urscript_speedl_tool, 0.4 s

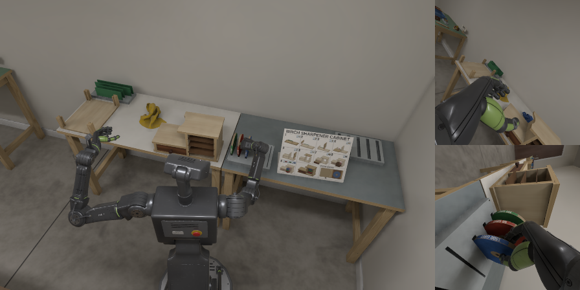R 214 1414 1370, 21 70 68, -96 0 29, 20, tips 15 30 125, 24 65 125, 6 63 125, -10 40 67, -21 39 60. L -529 1069 1127, 70 26 66, 68 1 -73, 60, tips 15 -10 124, 21 -85 126, 4 -84 126, -13 -85 122, -28 -87 109. Base. Camera 1528, 1 71 70, 100 -1 0

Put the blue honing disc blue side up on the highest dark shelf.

speedl(in_tool([0.001, 0.000, 0.001, 0.00, 0.00, 0.00]), a=5) # right
rq_move(238) # right
set_thumb([0.000, 0.016, 0.000]) # right
set_index([0.000, -0.018, 0.000]) # right
set_middle([0.000, -0.018, 0.000]) # right
set_ring([0.000, 0.000, 0.000]) # right
set_little([0.000, 0.000, 0.000]) # right
speedl(in_tool([0.000, 0.000, -0.001, 0.00, 0.00, 0.00]), a=5) # left
rq_move(96) # left
set_thumb([0.000, 0.000, 0.000]) # left
set_index([0.000, 0.000, 0.000]) # left
set_middle([0.000, 0.000, 0.000]) # left
set_ring([0.000, 0.000, 0.000]) # left
set_little([0.000, 0.000, 0.000]) # left
set_base([0.000, 0.000, 0.000])
